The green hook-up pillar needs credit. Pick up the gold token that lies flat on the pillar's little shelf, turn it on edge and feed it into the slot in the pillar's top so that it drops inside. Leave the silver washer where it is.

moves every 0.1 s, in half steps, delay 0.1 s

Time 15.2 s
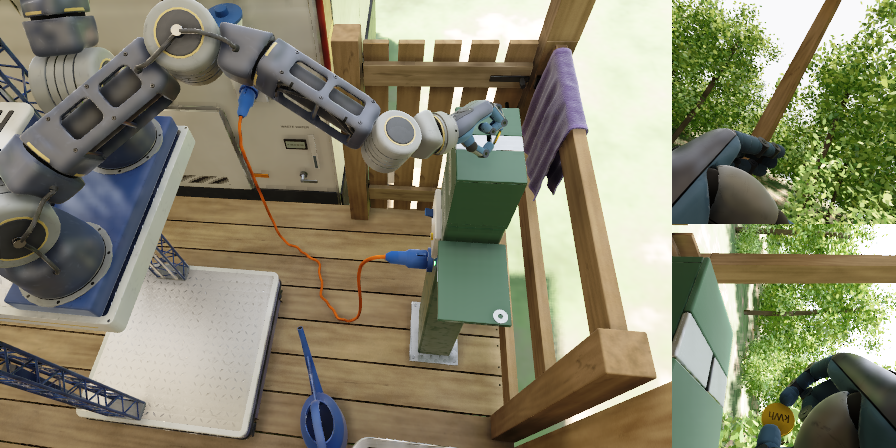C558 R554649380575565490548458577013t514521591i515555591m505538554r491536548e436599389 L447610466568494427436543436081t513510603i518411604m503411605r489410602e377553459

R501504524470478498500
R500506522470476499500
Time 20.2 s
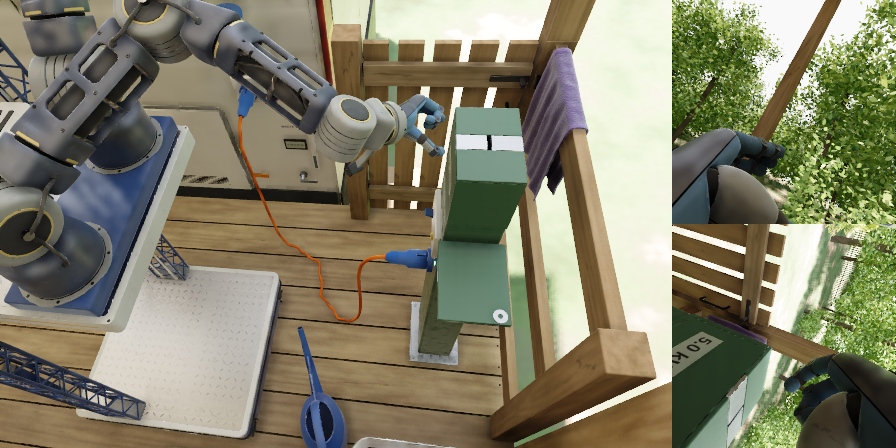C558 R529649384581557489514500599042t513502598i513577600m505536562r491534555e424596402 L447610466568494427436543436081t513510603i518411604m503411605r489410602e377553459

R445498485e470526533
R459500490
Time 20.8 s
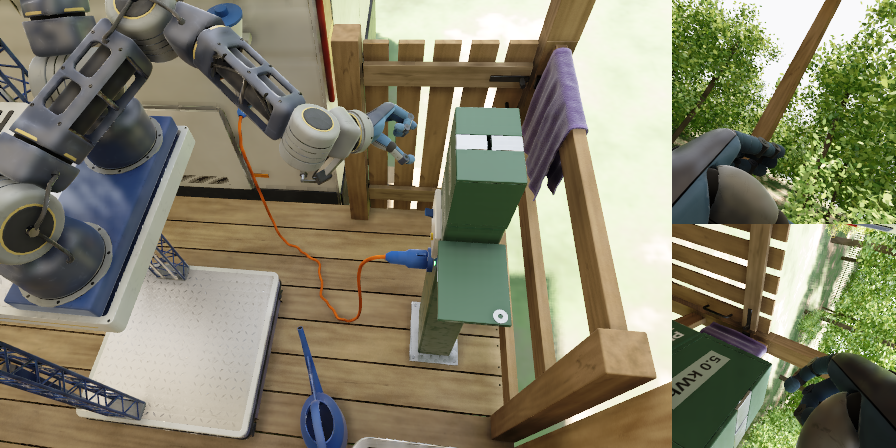C558 R518649381581557489514500599042t513502598i513577600m505536562r491534555e417601409 L447610466568494427436543436081t513510603i518411604m503411605r489410602e377553459

hold
hold
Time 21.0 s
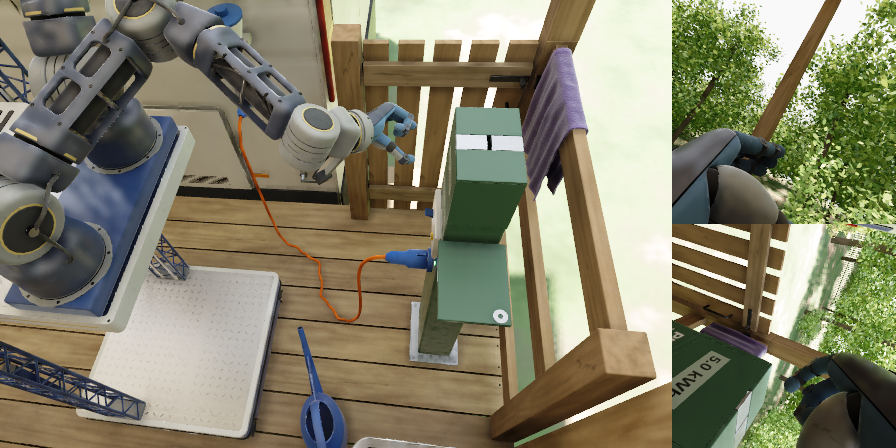C558 R518649381581557489514500599042t513502598i513577600m505536562r491534555e417601409 L447610466568494427436543436081t513510603i518411604m503411605r489410602e377553459

hold
hold
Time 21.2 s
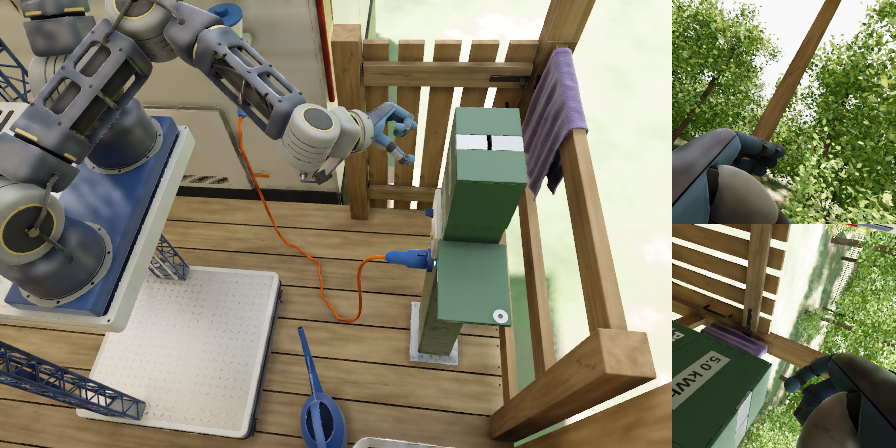C558 R518649381581557489514500599042t513502598i513577600m505536562r491534555e417601409 L447610466568494427436543436081t513510603i518411604m503411605r489410602e377553459

hold
hold
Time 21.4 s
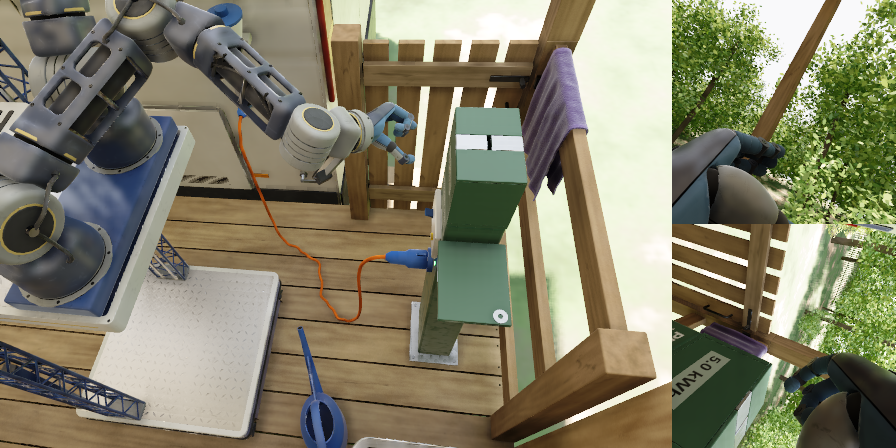C558 R518649381581557489514500599042t513502598i513577600m505536562r491534555e417601409 L447610466568494427436543436081t513510603i518411604m503411605r489410602e377553459

done
